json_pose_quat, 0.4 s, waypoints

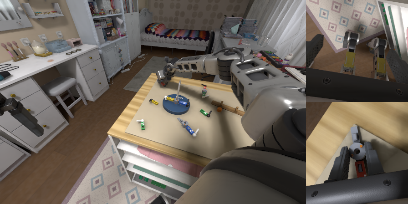R 648 -485 38, 63 -12 -77, -18 -98 0, 27. L 378 142 228, 0 0 -100, 0 -100 0, 110. Base. Head -34 41. Camera 110 -48 442, 62 -43 -66, -57 -82 0
{"right": {"position": [0.648, -0.485, 0.038], "rotation": [0.032, 0.936, -0.082, 0.340], "gripper": 0.027}, "left": {"position": [0.378, 0.142, 0.228], "rotation": [0.000, 1.000, 0.000, 0.000], "gripper": 0.110}, "base": [0.000, 0.000, 0.000], "head": [-0.602, 0.722]}

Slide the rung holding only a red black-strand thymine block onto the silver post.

{"right": {"position": [0.609, -0.478, 0.105], "rotation": [-0.001, 0.940, 0.006, 0.340], "gripper": 0.021}, "head": [-0.600, 0.722]}
